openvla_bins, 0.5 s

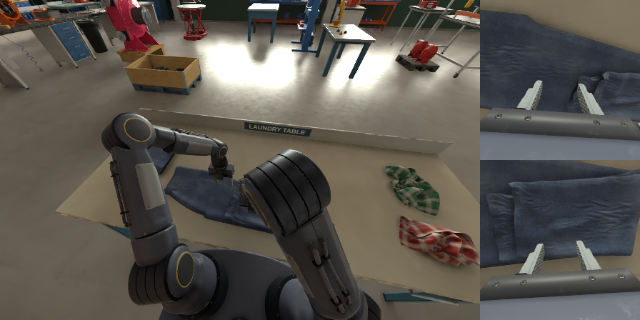R 66 218 710, 13 60 79, 97 8 -22, 55. L -78 116 803, 7 73 68, 97 9 -21, 60. Base. Head 11 49. Camera 1582, 0 -66 -75

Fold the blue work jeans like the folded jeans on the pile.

54 124 133 131 132 124 135 169 133 123 122 132 125 133 128 128 128 128 128
